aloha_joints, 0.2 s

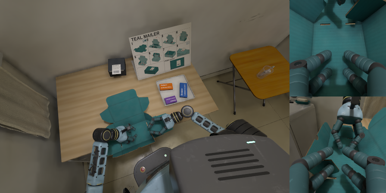R joints -25 28 -12 120 87 -61 4, 300 -42 880, 12 93 -34, 99 -9 9, 14, tips 19 -15 131, 19 15 131, -19 15 131, -19 -15 131. L joints 3 28 -27 112 61 -85 24, 342 64 829, -11 -60 -79, -98 19 0, 20, tips 18 18 131, 19 -18 132, -19 -18 131, -19 17 131. Torso joints 735. Base. Camera 152 75 1701, 38 -20 -90, -48 -87 -1
[0.047, 0.485, -0.466, 1.950, 1.059, -1.478, 0.417, 0.18, 0.018, 0.018, 0.131, 0.019, -0.018, 0.132, -0.019, -0.018, 0.131, -0.019, 0.017, 0.131, -0.436, 0.484, -0.209, 2.102, 1.518, -1.064, 0.071, 0.13, 0.019, -0.015, 0.131, 0.019, 0.015, 0.131, -0.019, 0.015, 0.131, -0.019, -0.015, 0.131, 0.735, 0.000, 0.000, 0.000]

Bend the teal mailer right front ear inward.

[0.042, 0.481, -0.469, 1.933, 1.058, -1.465, 0.402, 0.18, 0.018, 0.018, 0.131, 0.019, -0.018, 0.132, -0.019, -0.028, 0.134, -0.019, 0.027, 0.134, -0.500, 0.511, -0.159, 2.225, 1.444, -1.023, 0.297, 0.13, 0.019, -0.015, 0.131, 0.019, 0.015, 0.131, -0.019, 0.015, 0.131, -0.019, -0.015, 0.131, 0.734, 0.000, 0.000, 0.000]
